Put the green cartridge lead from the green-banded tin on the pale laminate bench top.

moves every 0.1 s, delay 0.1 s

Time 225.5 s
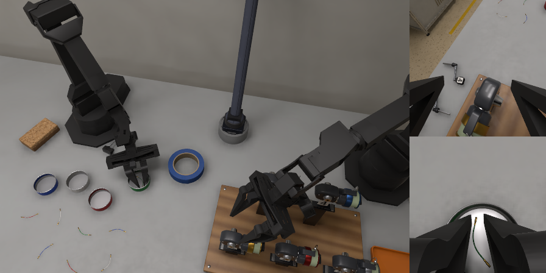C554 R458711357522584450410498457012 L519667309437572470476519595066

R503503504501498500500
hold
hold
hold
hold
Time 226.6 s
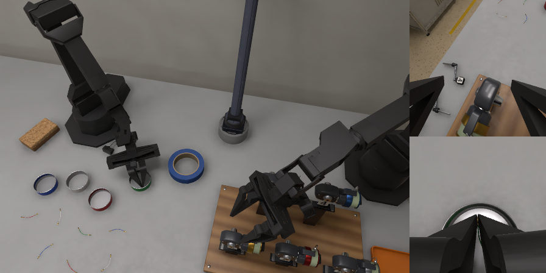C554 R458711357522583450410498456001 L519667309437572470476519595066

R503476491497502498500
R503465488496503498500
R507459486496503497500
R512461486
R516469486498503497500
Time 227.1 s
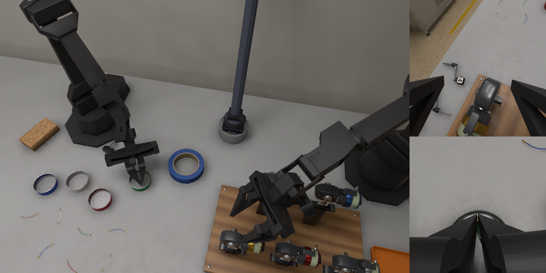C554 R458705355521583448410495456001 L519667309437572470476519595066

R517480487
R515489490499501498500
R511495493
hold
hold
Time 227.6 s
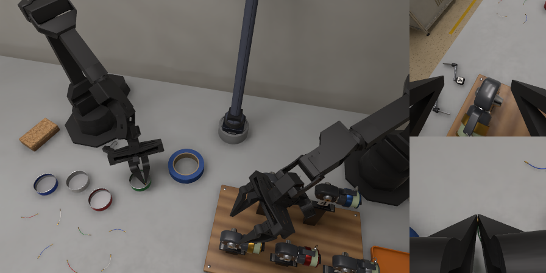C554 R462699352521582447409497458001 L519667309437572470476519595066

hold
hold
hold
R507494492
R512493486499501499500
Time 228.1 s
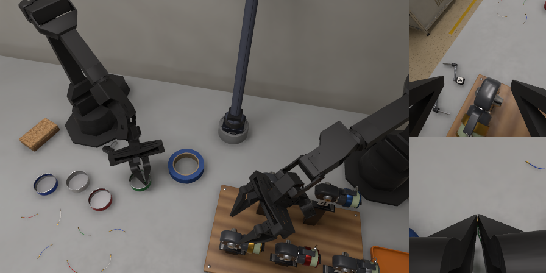C554 R462699352521582447409497458001 L519667309437572470476519595066

R523494478499500499500
R531497472
R537504470499499499500
R537511471498499498500
R531516478
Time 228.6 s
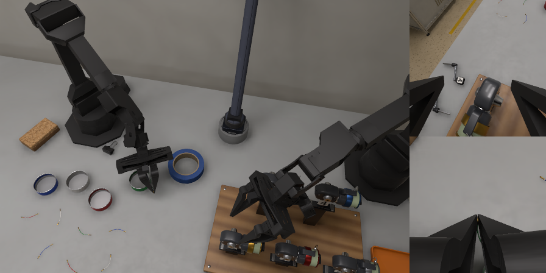C554 R470700345521582447409497458001 L519667309437572470476519595066

R524519485499498498500
R515519492
R509517496500497499500
R505512498500498499500
R503508500
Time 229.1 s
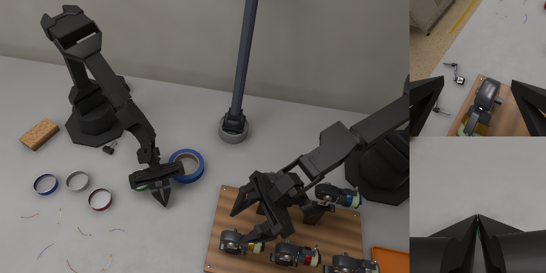C554 R477709340522583448409498458001 L519667309437572470476519595066

R501504500500499500500
R500502500
hold
hold
hold
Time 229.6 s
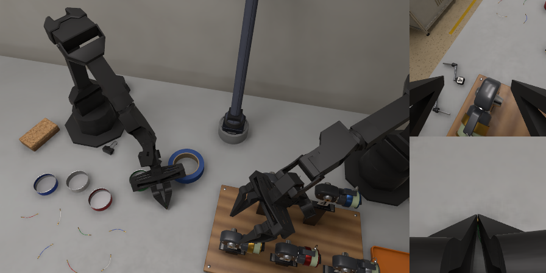C554 R478711340522583449410497457001 L519667309437572470476519595066

R501498499500500499511
hold
hold
hold
R501495498499500499500
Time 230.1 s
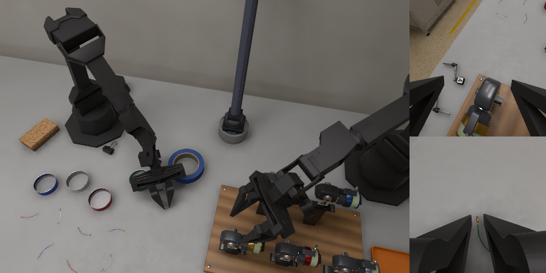C554 R478711340522583449410498457012 L519667309437572470476519595066

R502482496498500499500
R502468495495501498540
R500455497491501496540
R500447500486501492540
R500451505483500491540
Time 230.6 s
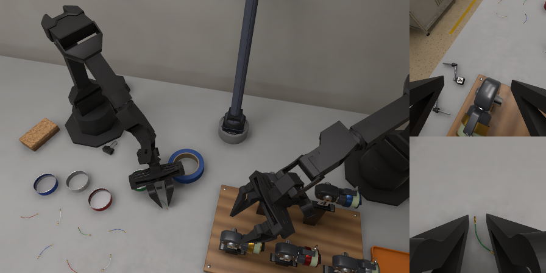C554 R477707340522582447410496457022 L519667309437572470476519595066

R500458508480499492535
R501462508479497493500
R501464508479496494500
R500466508482496495500
R499470507486497496500
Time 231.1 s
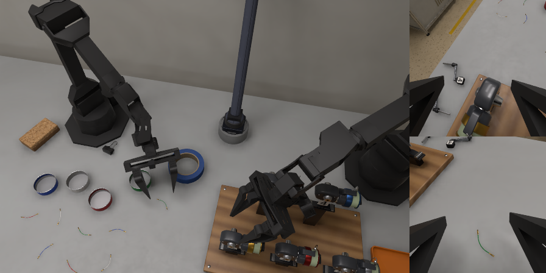C554 R477693342529565430408498460066 L519667309437572470476519595066

R499477505
hold
hold
hold
hold
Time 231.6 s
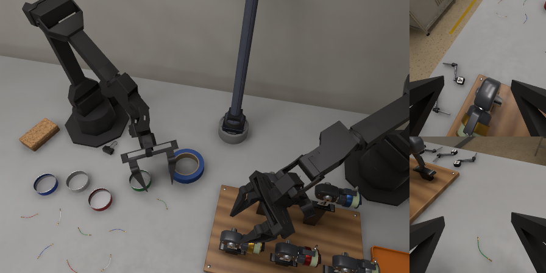C554 R476687344532557424409496458066 L519667309437572470476519595066

hold
hold
hold
hold
hold
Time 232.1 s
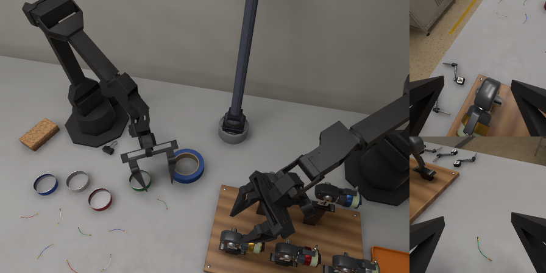C554 R476687344532557424409496458066 L519667309437572470476519595066

hold
hold
hold
hold
hold
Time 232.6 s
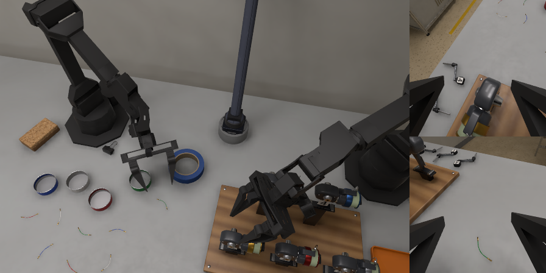C554 R476687344532557424409496458066 L519667309437572470476519595066

done
